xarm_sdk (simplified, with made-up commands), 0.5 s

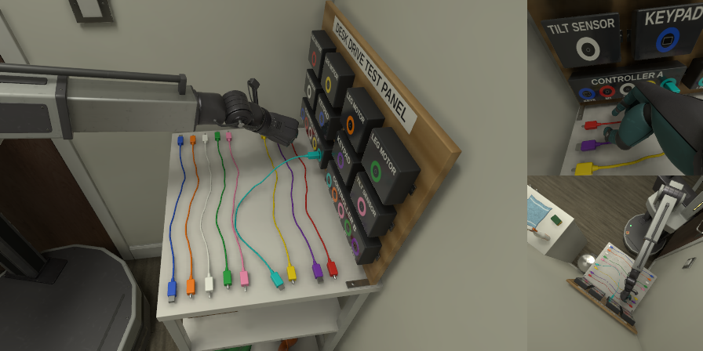R 758 454 69, 2 66 -75, 99 -11 -7, 10, tips 14 27 122, 15 68 123, 6 36 87, -8 31 78, -18 32 70. Base. Camera 778 -288 644, -8 69 -72, 99 13 2
arm.set_servo_cartesian([757.6, 453.7, 68.6, -174.8, -41.1, 80.4])
arm.set_gripper_position(90)
arm.move_thumb(14.5, 27.3, 122.3)
arm.move_index(14.9, 67.8, 122.9)
arm.move_middle(6.4, 36.5, 86.8)
arm.move_ring(-8.4, 31.1, 78.2)
arm.move_little(-18.2, 32.4, 70.2)
base.move(0.0, 0.0, 0.0)

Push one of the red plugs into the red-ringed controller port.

arm.set_servo_cartesian([769.5, 485.2, 38.3, -176.7, -42.0, 94.9])
arm.set_gripper_position(86)
arm.move_thumb(14.4, 27.2, 122.2)
arm.move_index(14.9, 67.9, 122.8)
arm.move_middle(6.3, 36.5, 86.9)
arm.move_ring(-8.5, 31.3, 77.2)
arm.move_little(-17.9, 32.6, 70.5)
base.move(-0.1, 0.2, 0.0)
